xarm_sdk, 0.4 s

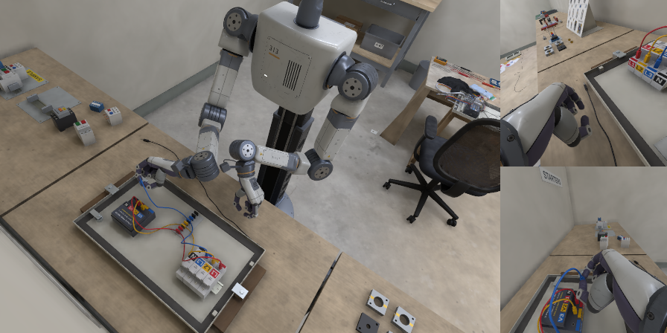R 628 -154 153, 68 -27 -68, -18 -96 20, 0, tips 18 36 106, 19 56 108, 7 45 62, -10 43 56, -22 42 51. L 450 124 53, 37 -3 -93, -9 -100 0, 5, tips 17 -32 107, 18 -62 108, 6 -44 74, -10 -40 66, -21 -39 60. Base. Camera 938 361 942, -58 -29 -76, -58 80 14
right.set_servo_cartesian([628.2, -153.9, 153.4, 163.3, -44.7, 1.6])
right.set_gripper_position(0)
right.move_thumb(17.6, 36.3, 106.3)
right.move_index(18.9, 55.7, 108.2)
right.move_middle(6.8, 45.1, 62.3)
right.move_ring(-10.0, 43.4, 56.1)
right.move_little(-21.9, 41.6, 50.5)
left.set_servo_cartesian([450.0, 124.3, 52.9, 180.0, -21.9, -5.3])
left.set_gripper_position(49)
left.move_thumb(17.2, -32.1, 106.7)
left.move_index(17.9, -61.6, 108.2)
left.move_middle(6.5, -43.7, 74.2)
left.move_ring(-9.6, -39.9, 65.9)
left.move_little(-21.5, -39.0, 59.7)
base.move(0.0, 0.0, 0.0)

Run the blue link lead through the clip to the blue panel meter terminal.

right.set_servo_cartesian([646.2, -111.5, 127.9, 175.4, -50.5, -15.0])
right.move_thumb(21.3, 59.0, 89.7)
right.move_index(23.7, 33.8, 90.8)
right.move_middle(6.8, 45.2, 62.2)
right.move_ring(-10.1, 43.6, 56.0)
right.move_little(-21.5, 41.7, 50.5)
left.set_servo_cartesian([449.6, 125.9, 51.4, 180.1, -21.9, -4.6])
left.set_gripper_position(48)
left.move_thumb(17.4, -32.4, 106.5)
left.move_index(18.1, -62.1, 108.1)
left.move_middle(6.4, -43.8, 74.4)
left.move_ring(-9.6, -39.8, 65.9)
left.move_little(-21.1, -39.3, 59.1)
base.move(0.0, 0.1, 0.0)
